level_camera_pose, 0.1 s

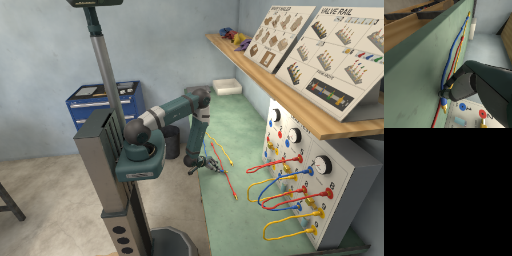R 112 895 974, 74 65 -15, 19 0 98, 0, tips 17 33 126, 17 51 126, 6 43 65. Base. Camera 909, -3 52 86, 100 6 0
R528724493574565485519500598000t500500500i500500500m500500500 B500500500

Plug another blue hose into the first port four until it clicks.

R528725494580559488515499599000t499517495i502488495m500501499
